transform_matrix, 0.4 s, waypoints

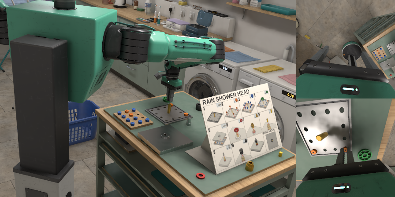R 653 -295 64, 0 0 -100, 57 82 0, 9. L 614 293 404, 0 0 -100, 0 -100 0, 110. Base. Camera -1071 -595 837, 89 22 -41, 27 -96 7
right matrix: -0.824 0.567 0.001 0.653 0.567 0.824 0.003 -0.295 0.001 0.003 -1.000 0.064; gripper: 0.009
left matrix: 1.000 0.001 -0.005 0.614 0.001 -1.000 0.000 0.293 -0.005 0.000 -1.000 0.404; gripper: 0.110
base: 0.000 0.000 0.000

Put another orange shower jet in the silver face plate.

right matrix: -0.828 0.560 0.001 0.577 0.560 0.828 0.002 -0.238 0.001 0.002 -1.000 0.078; gripper: 0.031
left matrix: 1.000 0.001 -0.002 0.610 0.001 -1.000 0.000 0.294 -0.002 0.000 -1.000 0.406
